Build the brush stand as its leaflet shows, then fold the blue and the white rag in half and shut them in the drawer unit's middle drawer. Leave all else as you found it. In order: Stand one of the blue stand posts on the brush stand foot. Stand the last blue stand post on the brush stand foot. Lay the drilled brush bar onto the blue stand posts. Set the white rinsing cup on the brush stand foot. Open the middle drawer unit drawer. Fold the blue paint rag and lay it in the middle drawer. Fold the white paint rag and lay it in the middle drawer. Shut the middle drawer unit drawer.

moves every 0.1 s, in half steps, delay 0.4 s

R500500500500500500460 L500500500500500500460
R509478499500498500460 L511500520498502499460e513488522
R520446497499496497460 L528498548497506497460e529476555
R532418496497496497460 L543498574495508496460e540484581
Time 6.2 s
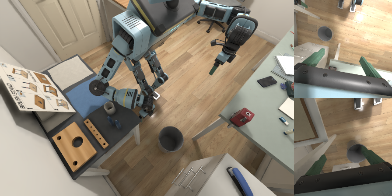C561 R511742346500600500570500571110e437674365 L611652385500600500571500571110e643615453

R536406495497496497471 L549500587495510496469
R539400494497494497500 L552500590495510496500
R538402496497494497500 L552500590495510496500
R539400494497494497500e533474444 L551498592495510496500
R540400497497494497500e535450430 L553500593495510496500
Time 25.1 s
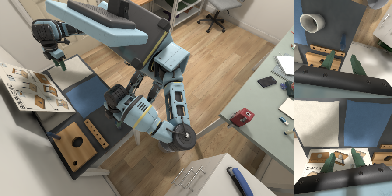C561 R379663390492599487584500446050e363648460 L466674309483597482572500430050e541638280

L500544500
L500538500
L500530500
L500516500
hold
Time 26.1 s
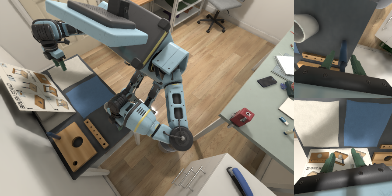C561 R379663390492599487584500446050e363648460 L466692310483597482572500430050e542647282

hold
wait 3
L500464500e497476495
L494432495
L472434474
L448456451
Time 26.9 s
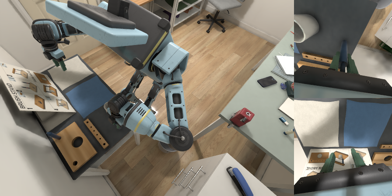C561 R379663390492599487584500446050e363648460 L466693310483597482572500430021e542647282

L432478435
L426494430
L424500427
L424502427
L422502428
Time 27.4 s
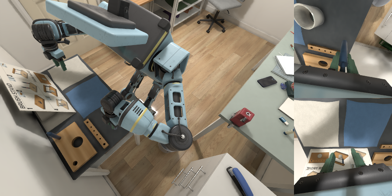C561 R380663390492599487584500446050e363648459 L460680304483597483572500430021e537641280

L421502426
L424504427
L424504427
L424502427
L427500432
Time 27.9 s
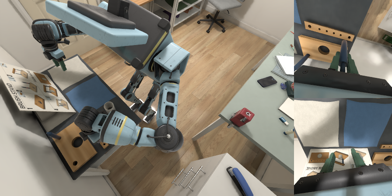C561 R380663390492599487584500446050e363648459 L439679285484597483572500430021e523641281

L441500444
L458500461
L479502481
hold
hold
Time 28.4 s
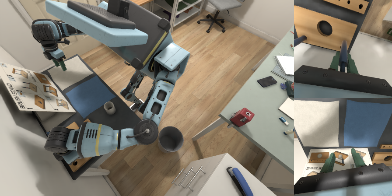C561 R379663390492599487584500446050e363648459 L419680265484597483572500430021e503638287

hold
hold
hold
hold
L500512497
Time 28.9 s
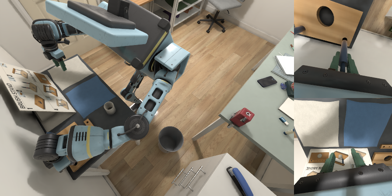C561 R380663390492599487584500446050e363648459 L413680260483597482572500430021e496637290

L500524497
L500528500
L500524500
L500524500
L500526500
L500526500
L500524500
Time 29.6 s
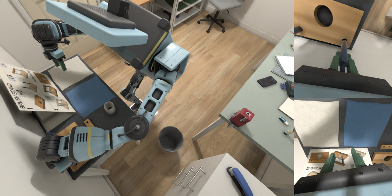C561 R379663390492599487584500446050e363648460 L413684260483597482572500430021e496639290

L500514500
hold
hold
L500502500500500500529
L500498500
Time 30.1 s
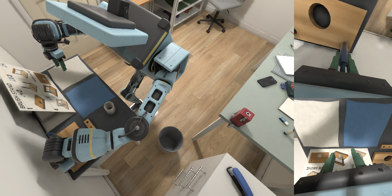C561 R379663390492599487584500446050e363648459 L413690260483597482572500430021e497642290

L500494500
L500488500
L500464500
L500434500500500500510
L502414506500498500500
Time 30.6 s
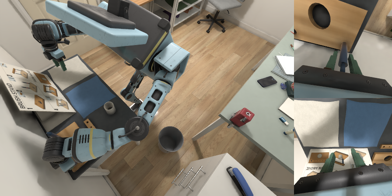C561 R379663390492599487584500446050e363648460 L413691260483597482572500430041e497642290

L506412513503496500500
L510442517506484501500
L511474522509472499500
L511494526512468499500
L513498532512466499500
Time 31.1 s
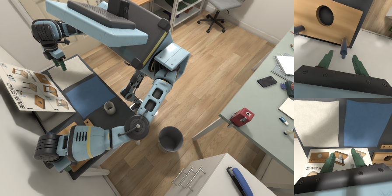C561 R379663390492599487584500446050e363648459 L413677260483597482572500431060e497636290

L517502534512466499500
L517502534512466499500
L516502533512466499500
L514504534512466499500
L513506532513466501500
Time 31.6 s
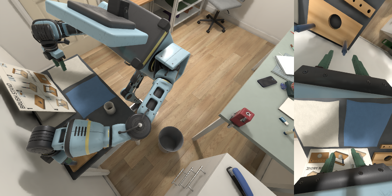C561 R379663390492599487584500446050e363648459 L417669267487598486587505450060e498632289

L515508531513466501500
L516510533512466499500
L514514534512466499500
L515522536512468499500
L517528537512468499500
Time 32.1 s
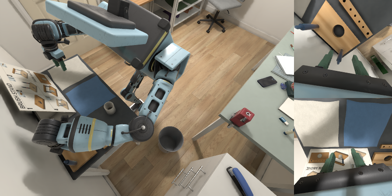C561 R379663390492599487584500446050e363648460 L421670276490599493598509482060e501635288

L517532537512466499500
L515538536512466499500
L513540535513466501500
L513540535513466501500
L514538534512466499500
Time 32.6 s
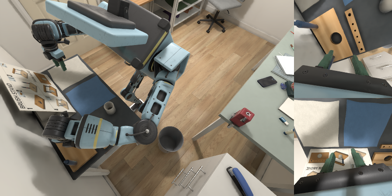C561 R379663390492599487584500446050e363648460 L425675286491600501599509514060e504640286

L514538534512466499500
L514538534512468499500
L513538532510468500500
L510530525508474501500
L507520517507484500500
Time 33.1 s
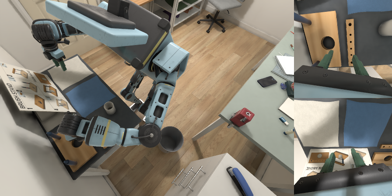C561 R379663390492599487584500446050e363648460 L429686295489599509588505546060e510649286

L504510509504492499500
hold
hold
hold
hold
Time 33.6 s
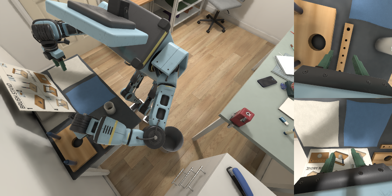C561 R380663390492599487584500446050e363648460 L432694303486598514574500568060e514656286

L498520501
L498540504
L500548503
L500544500
L501540502
L501530502
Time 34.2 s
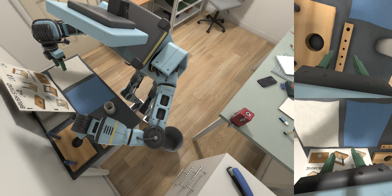C561 R379663390492599487584500446050e363648459 L432698303486598515573500568060e515657286

L500516500
hold
hold
L500500500500498500460
L500500500500498500460
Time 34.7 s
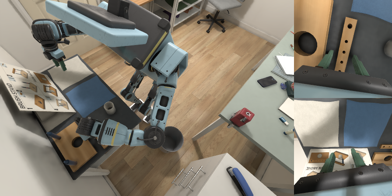C561 R379663390492599487584500446050e363648459 L432708304486598515573500568060e516662288

L500500500500500500460
L500500500500500500461
hold
hold
hold
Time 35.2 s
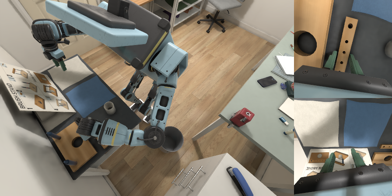C561 R379663390492599487584500446050e363648459 L432708304486598515572500569032e516662288

hold
L499468498
L496436498
L486418490
L472416485
L458418476
L449422470
L445424468
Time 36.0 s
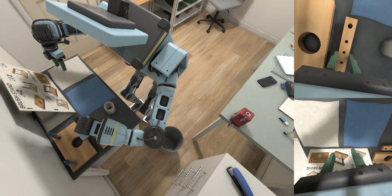C561 R379663390492599487584500446050e363648459 L431701303486598514572500569031e515659287

L444428466
L441436461498500501500
L439448455
L443470454
L450490457
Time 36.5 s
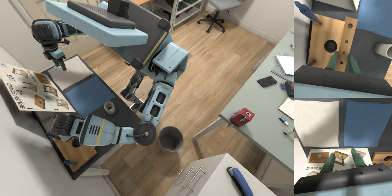C561 R379663390492599487584500446050e363648459 L420679297487598515572499569031e502647288

L456502458
L462502463
L472502474
L485502486
hold
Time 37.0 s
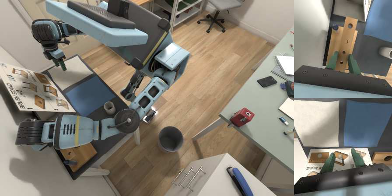C561 R379663390492599487584500446050e363648459 L405668285487598515573499569031e484633297

hold
hold
hold
hold
hold
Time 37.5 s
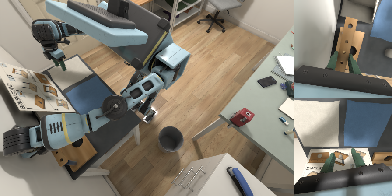C561 R379663390492599487584500446050e363648459 L399668280486598515573500569031e474627307

L498514497
L495524493
L497526495
L499522498
L500524500
L500526500
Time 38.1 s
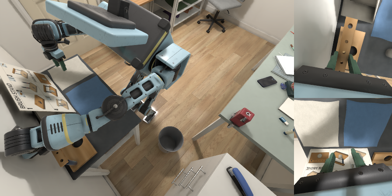C561 R380663390492599487584500446050e363648459 L399670279486598515572500569031e474628307

L499526498
L500524500
L500516500
hold
L500510500
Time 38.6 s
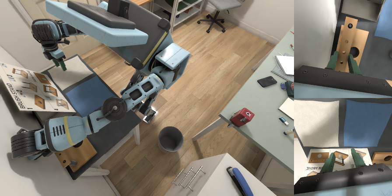C561 R379663390492599487584500446050e363648459 L398677279486598514572500569031e473631307

hold
hold
L500504500500500500521
L500498500
L499492498
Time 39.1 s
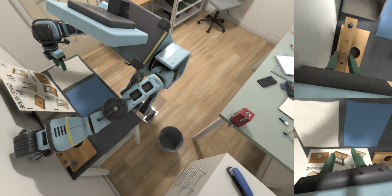C561 R380663390492599487584500446050e363648460 L398679279486598514572501569031e474633307

L500488500
L501464502
L503440500
L510444510
L519464521
